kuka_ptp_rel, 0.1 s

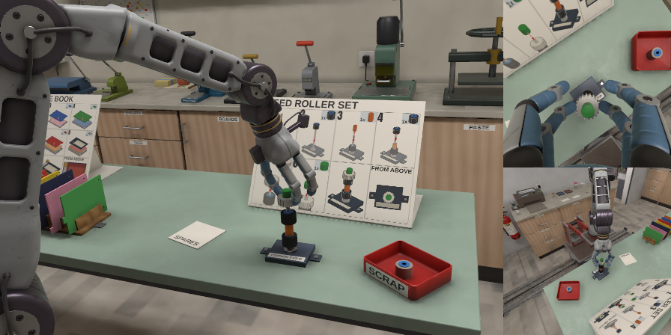R joints 35 11 106 0 44 90, 775 -320 151, 28 -19 -94, -57 -82 0, 51, tips 19 -34 147, 18 34 146, -18 26 147, -18 -25 147. Torso joints 279. Camera -91 -617 552, 85 38 -35, 38 -92 -8

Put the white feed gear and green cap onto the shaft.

PTP_REL {A1 0.05, A2 0.28, A3 0.38, A4 0.03, A5 -0.66, A6 -0.06}
GRIP(51.4)
